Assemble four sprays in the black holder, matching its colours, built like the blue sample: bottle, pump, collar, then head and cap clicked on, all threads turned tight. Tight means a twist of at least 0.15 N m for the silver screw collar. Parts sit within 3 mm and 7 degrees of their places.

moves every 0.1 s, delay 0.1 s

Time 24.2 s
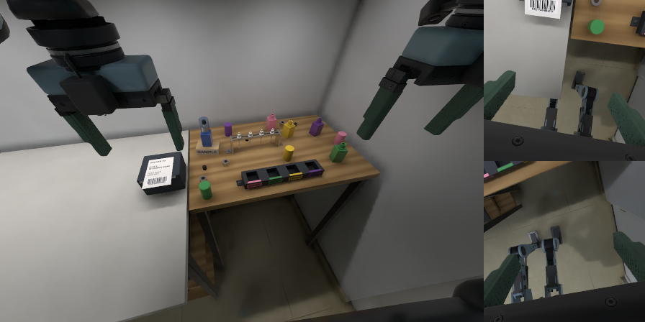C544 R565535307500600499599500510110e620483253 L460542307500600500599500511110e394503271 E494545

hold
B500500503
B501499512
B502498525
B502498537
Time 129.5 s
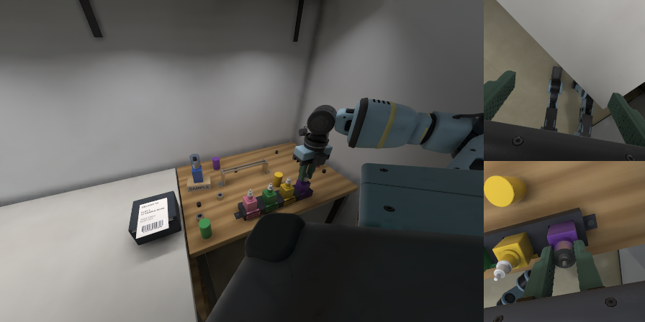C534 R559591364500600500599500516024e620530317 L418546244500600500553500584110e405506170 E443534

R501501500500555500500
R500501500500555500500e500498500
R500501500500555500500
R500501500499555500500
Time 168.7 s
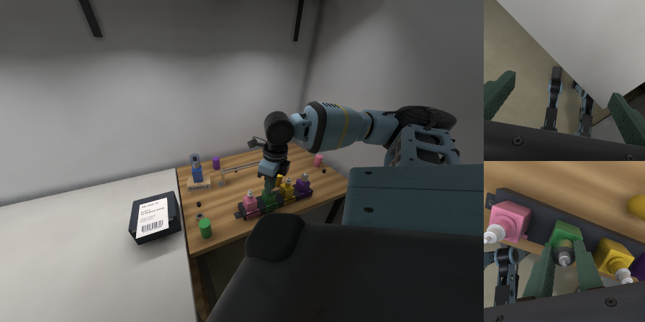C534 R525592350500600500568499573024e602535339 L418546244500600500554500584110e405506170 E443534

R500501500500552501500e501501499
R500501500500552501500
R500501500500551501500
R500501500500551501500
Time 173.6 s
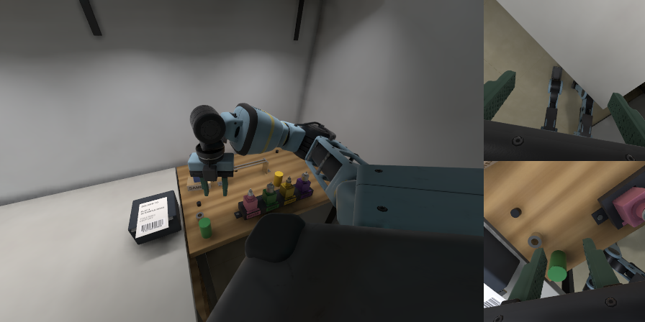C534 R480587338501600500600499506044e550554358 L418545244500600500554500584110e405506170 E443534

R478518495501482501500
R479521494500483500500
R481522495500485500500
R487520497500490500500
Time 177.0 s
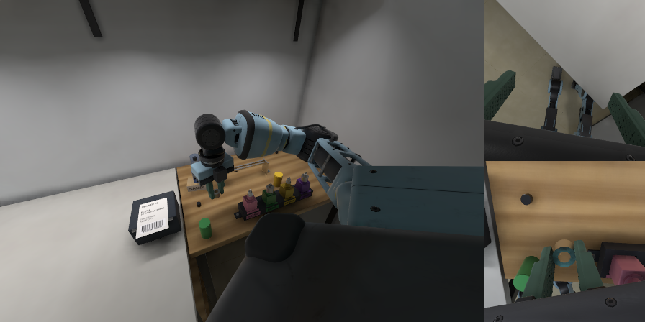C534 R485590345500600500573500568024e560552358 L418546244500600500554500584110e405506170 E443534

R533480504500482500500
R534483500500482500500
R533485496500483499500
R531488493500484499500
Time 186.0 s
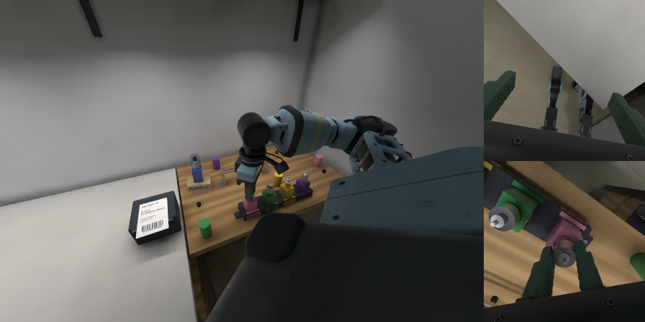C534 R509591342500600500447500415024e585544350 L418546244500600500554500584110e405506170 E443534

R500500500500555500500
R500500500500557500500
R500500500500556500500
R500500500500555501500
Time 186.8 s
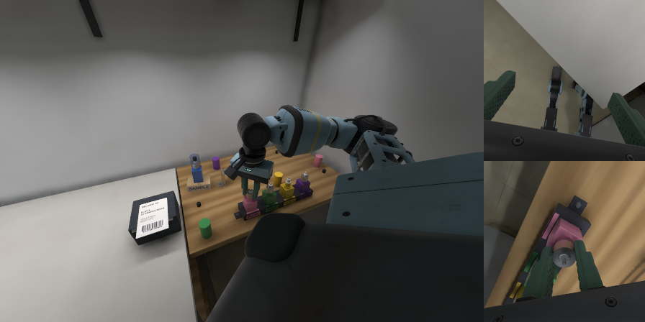C534 R509591343500600500419500559024e585544350 L418546244500600500554500584110e405506170 E443534

R500500499500556500500
R500500499500555501500
R500500500499555501500
R500500500499555500500
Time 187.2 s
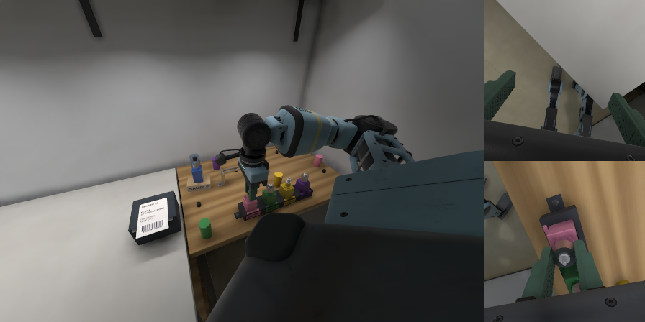C534 R509591342500600500488500599024e585544350 L418546244500600500554500584110e405506170 E443534

R500500500499555500500
R500500500500555501500
R500500500500555501500
R499500500500555500500
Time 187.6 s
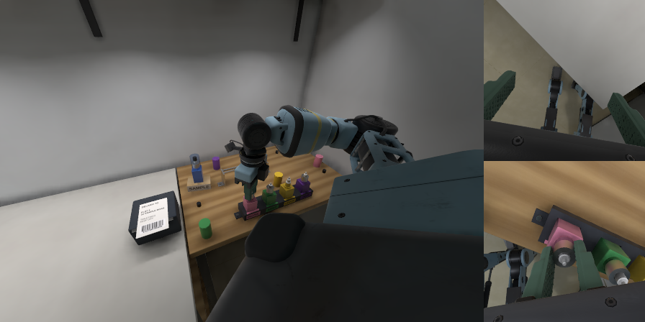C534 R509591343500600500565500576024e586544350 L418546244500600500554500584110e405506170 E443534

R499500500499555500500
R500500500500555501500
R500500500500555501500
R500500500500555501500
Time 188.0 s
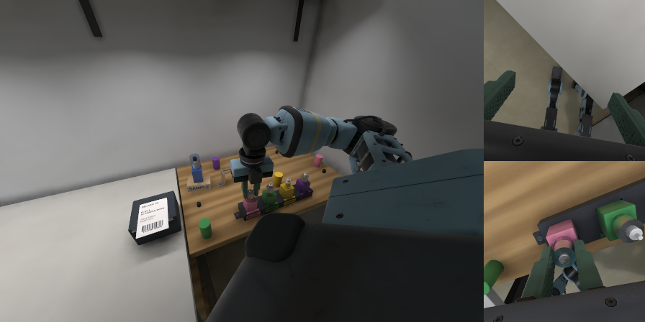C534 R509591342500600500600500504024e585544350 L418546244500600500554500584110e405506170 E443534

R500500500500555501500
R500500500500555500500
R499500500500555500500
R500500500500554501500
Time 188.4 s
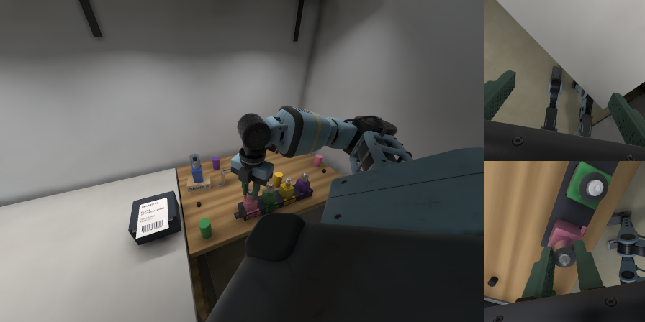C534 R509591342500600500571500429024e585545350 L418546244500600500554500584110e405506170 E443534

R500500500500536501500
R500500500500515500500
hold
hold
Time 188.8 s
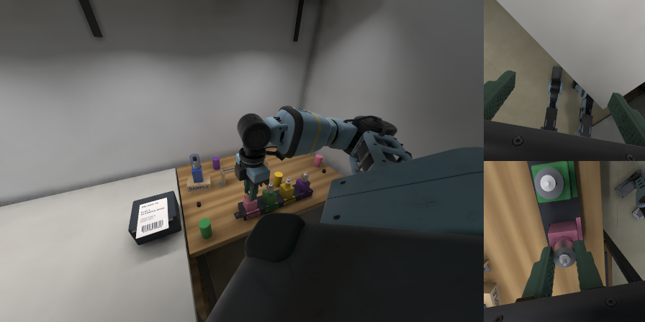C534 R509592342500600500544500410024e585544350 L418546244500600500554500584110e405506170 E443534

R500500500500500500510
hold
hold
hold
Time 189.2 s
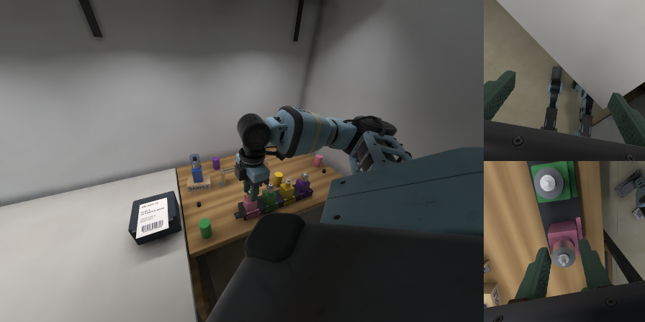C534 R509592342500600500544500410034e585544350 L418546244500600500554500584110e405506170 E443534

R500500500500498500500
R500500500500481500500
R500500500500460500500
R500500500500448500500
R500500500500445500500
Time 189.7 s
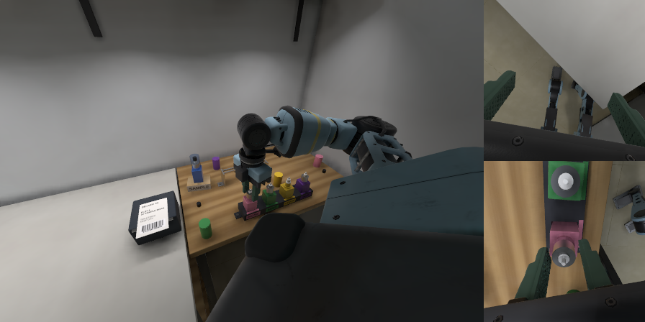C534 R509592342500600500575500434034e585544350 L418546244500600500554500584110e405506170 E443534

R500500500500445500500
R500500500500445500500
R500500500501445500500
R500500500501446500500
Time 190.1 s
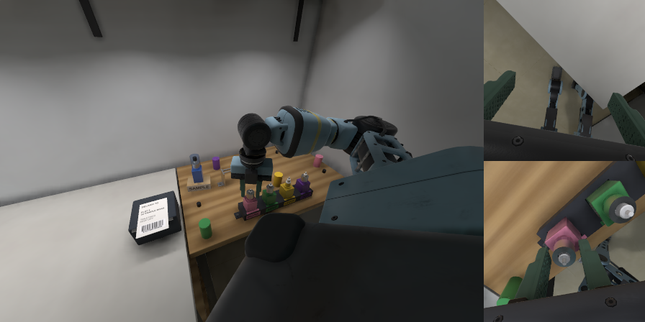C534 R509592342500600500599500510034e586544350 L418546244500600500554500584110e405506170 E443534

R500500500500445499500
R500500500500445499500
R500500500500445500500
R500499500501445500500
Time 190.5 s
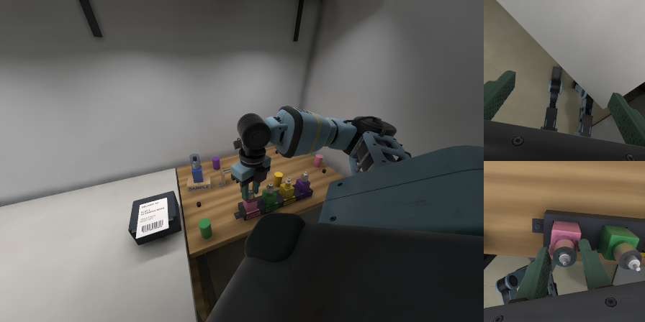C534 R509592342500600500560500580034e585545350 L418546244500600500554500584110e405506170 E443534

R500499500501445500500
R500500500500445499500
R500500500500445499500
R500500500500445500500
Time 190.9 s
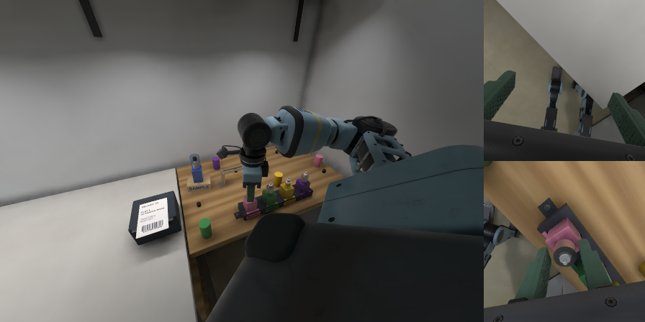C534 R509591342500600500482500598034e585545350 L418546244500600500554500584110e405506170 E443534

R500500500500445500500
R500500500501445500500
R500500500501445500500
R500500500500445499500
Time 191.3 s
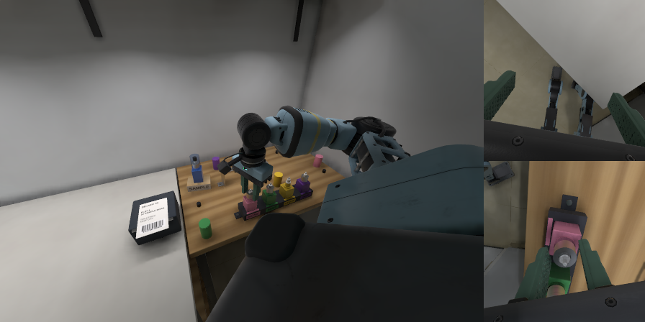C534 R509591342500600500416500554034e585545350 L418546244500600500554500584110e405506170 E443534

R500500500500446499500
R500500500500446500500
R500500500500445500500
R500500500501445500500
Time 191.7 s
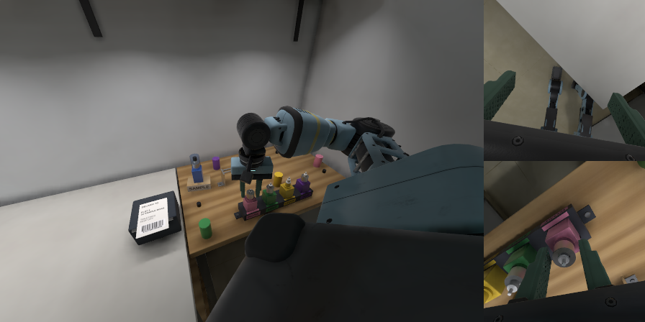C534 R509591342500600500403500475034e585546351 L418546244500600500554500584110e405506170 E443534

R500500500501445500500
R500500500500445500500
R500500500500445500500
R500500500500447500500
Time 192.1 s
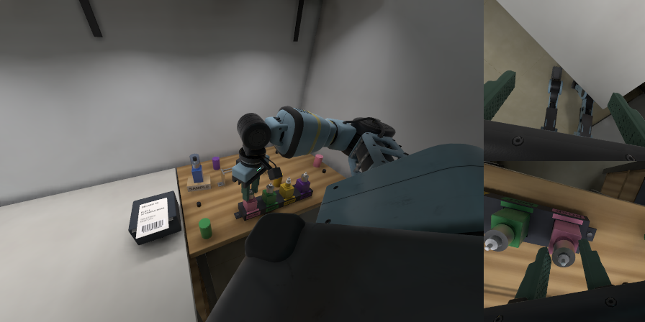C534 R509591342500600500453500412034e585545350 L418546244500600500554500584110e405506170 E443534

R500500500500464500500
R500500500500485500500
hold
R500500500500500500466
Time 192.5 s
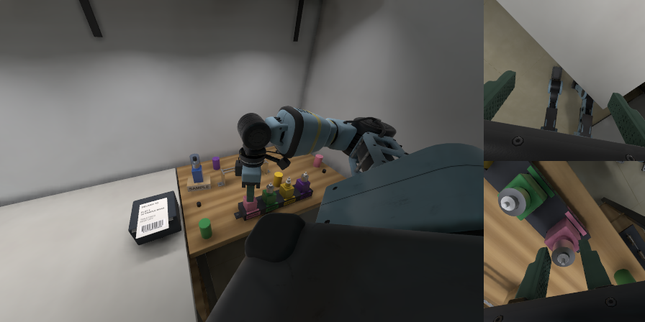C534 R509591342500600500494500400034e585545350 L418546244500600500554500584110e405506170 E443534

hold
hold
hold
R500500500500502500500
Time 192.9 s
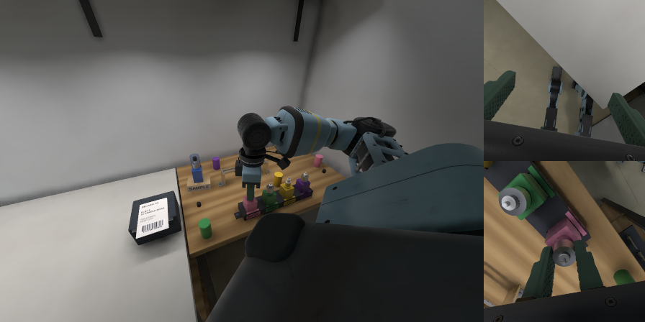C534 R509591342500600500494500400024e585545350 L418546244500600500554500584110e405506170 E443534

R500500500500519500500
R500500500500540500500e501497501
R500500500500552500500
R500500500500554500500
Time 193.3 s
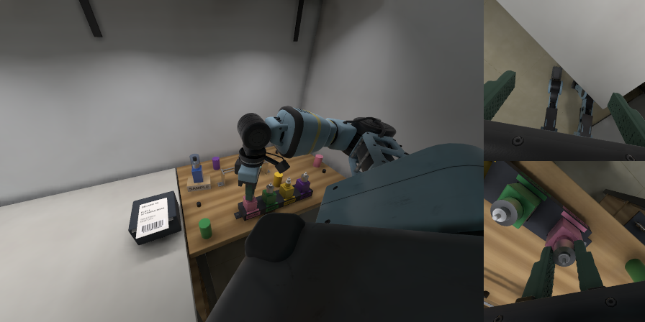C534 R509592342500600500456500410024e585545350 L418546244500600500554500584110e405507170 E443534

R500500500499555500500
R500500500499555500500
R500500500500555500500
R500500499500556500500
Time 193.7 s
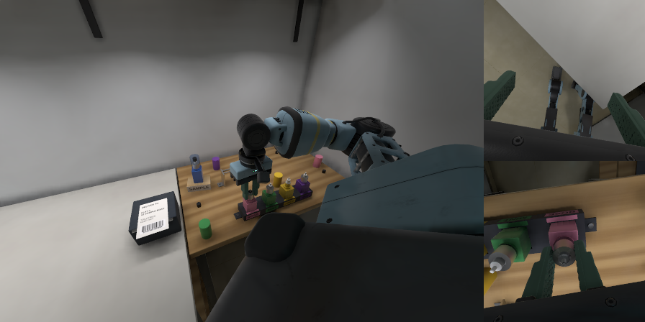C534 R509592343500600500404500471024e585546351 L418546244500600500554500584110e405507170 E443534

R500500499500556501500
R500500499500555501500
R500500500499555500500
R500500500499555500500
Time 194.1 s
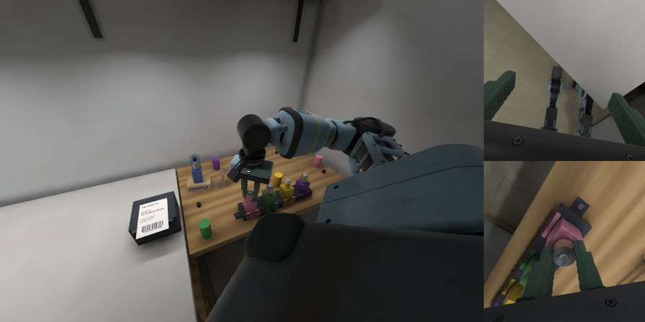C534 R509592343500600501414500550024e585546350 L418546244500600500554500584110e405507170 E443534

R500500500499555501500
R500500499500554501500
R500500499500555500500
R499500500499555500500
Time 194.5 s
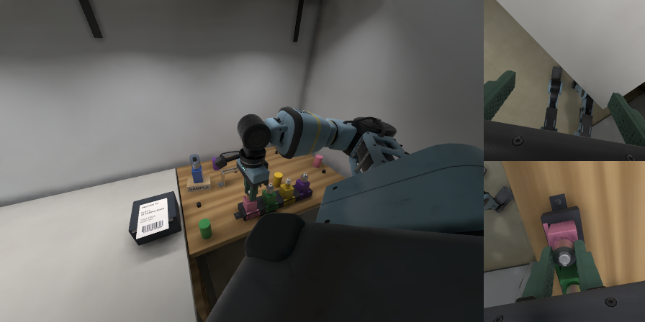C534 R509592342500600501478499598024e585546350 L418546244500600500554500584110e405507170 E443534

R499500500499555501500
R500500500500555501500
R500500500500555501500
R500500500500555501500
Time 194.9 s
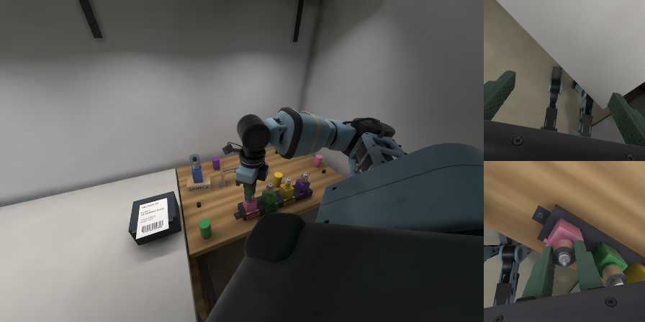C534 R509592343500600500557500582024e585546350 L418546244500600500554500584110e405507170 E443534

R499500500499555501500
R499500500499555501500
R499500500500555500500
R499500500500555500500
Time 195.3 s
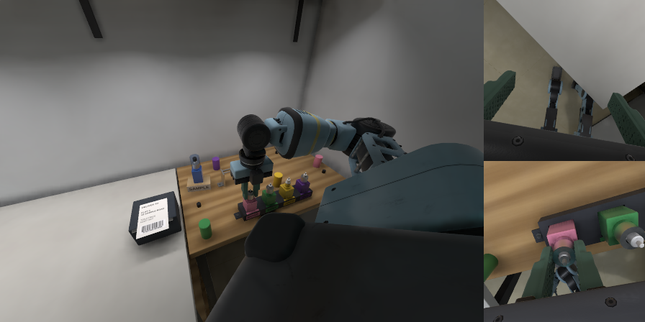C534 R509592343500600500599500514024e585546351 L418546244500600500554500584110e405507170 E443534

R500500500500555501500
R500500500500555501500
R500500500500555501500
R500500500500554500500
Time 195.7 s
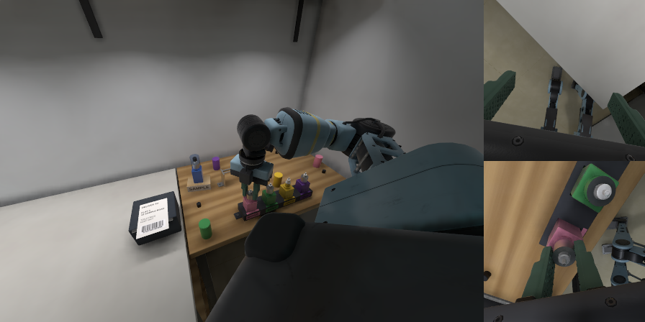C534 R509592343500600500578500437024e585546350 L418546244500600500554500584110e405507170 E443534

R500500500500536500500
R500500500500515500500
hold
hold
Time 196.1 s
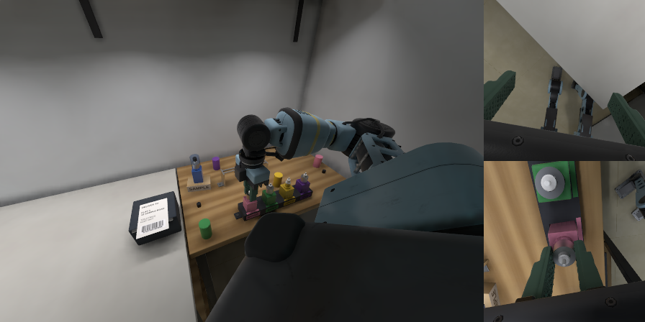C534 R509592342500600500544500410024e585546350 L418546244500600500554500584110e405507170 E443534

R500500500500499500510
hold
R500500500500499500500
R500500500500482500500
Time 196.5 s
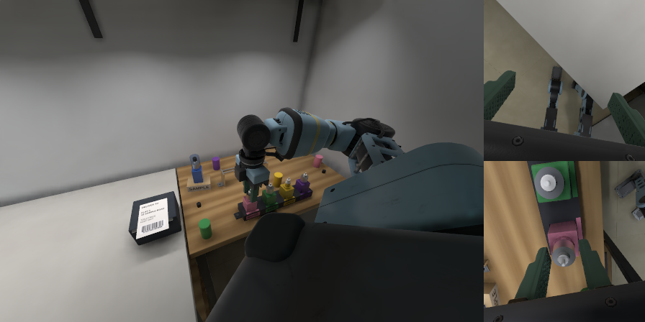C534 R509592343500600500545500411034e585546350 L418546244500600500554500584110e405507170 E443534

R500500500500460500500
R500500500500448500500
R500500500501445500500
R500500500501445500500
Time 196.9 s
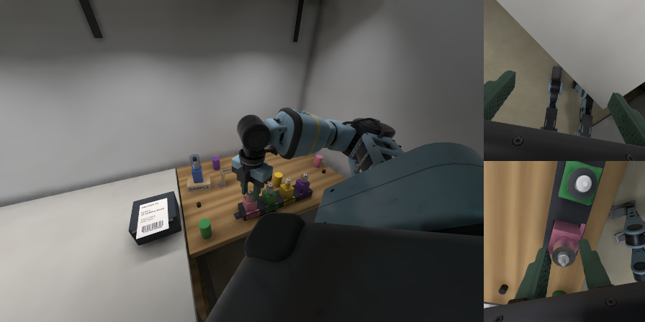C534 R509592342500600500587500451034e585546350 L418546244500600500554500584110e405507170 E443534

R500500500500445500500
R500500500500445499500
R500500500500445499500
R500500500500445500500
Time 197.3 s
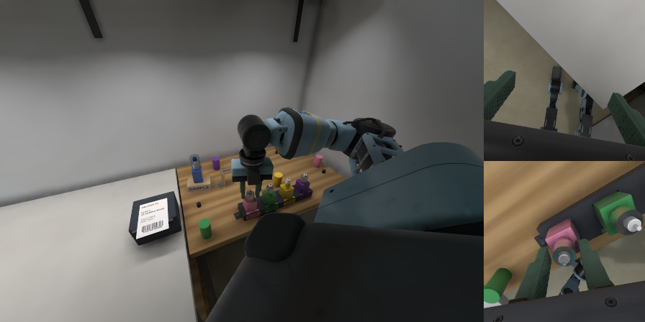C534 R509592342500600500595500531034e585546350 L418546244500600500554500584110e405507170 E443534

R500500500500445500500
R500500500501445500500
R500500500501445500500
R500500500500445499500
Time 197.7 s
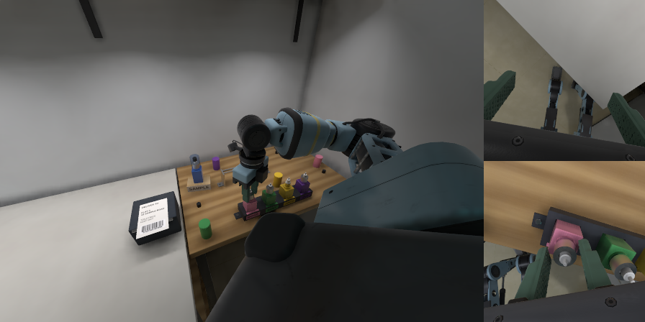C534 R509592343500600500543500590034e585546350 L418546244500600500554500584110e405507170 E443534

R500500500500444499500
R500500500500445500500
R500500500501446500500
R500500500501445500500
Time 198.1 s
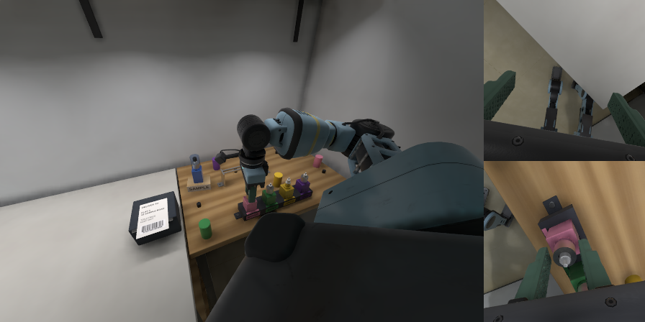C534 R509592342500600500462500593034e585546350 L418546244500600500554500584110e405507170 E443534

R500500500500445499500
R500500500500445499500
R500500500500445500500
R500500500500445500500
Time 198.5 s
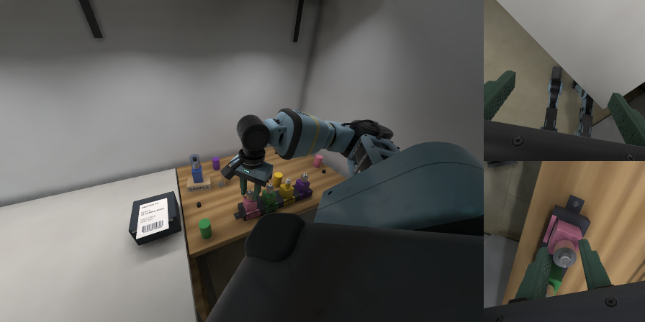C534 R509592342500600500406500535034e585547350 L418546244500600500554500584110e405507170 E443534

R500500500501446500500
R500500500501446500500
R500500500500445500500
R500500500500444500500
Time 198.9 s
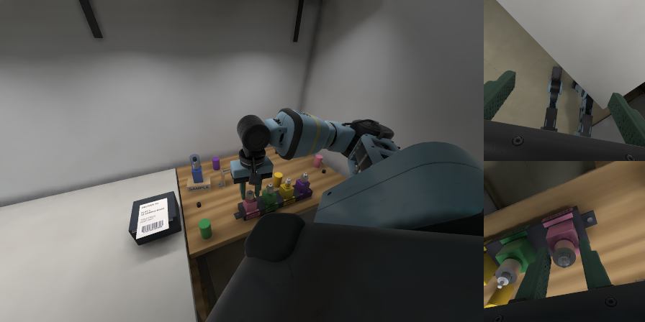C534 R509592342500600500411500455034e585547350 L418546244500600500554500584110e405507170 E443534

R500500500500445500500e500496500
R500500500500445499500
R500500500501447500500
R500500500500464500500
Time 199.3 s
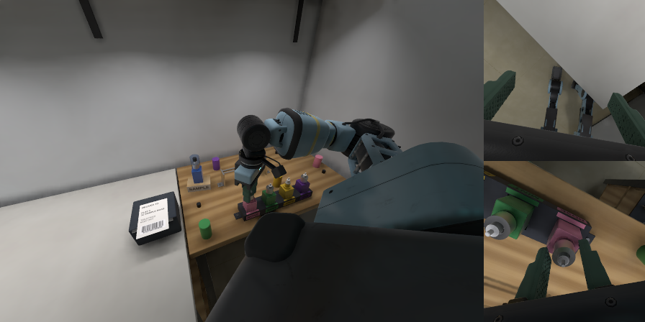C534 R509593343500600500472500404034e585546350 L418547244500600500554500584110e404507170 E443534

R500500500500485500500
R500500500
R500500500500500500466
hold
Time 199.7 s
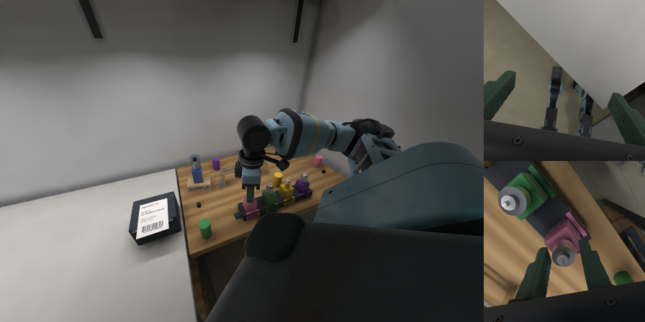C534 R509593343500600500495500400034e585546350 L418547244500600500554500584110e404507170 E443534

hold
hold
R500500500500502500500
R500500500500518500500
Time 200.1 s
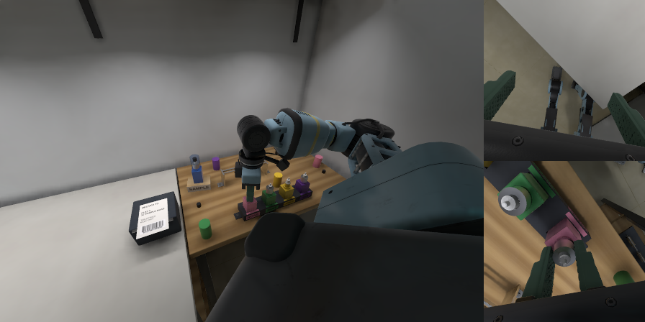C534 R509593343500600500494500400024e585546350 L418547244500600500554500584110e404507170 E443534

R500500500500540500500
R500500500500551500500
R500500500500553500500
R500500500500554500500
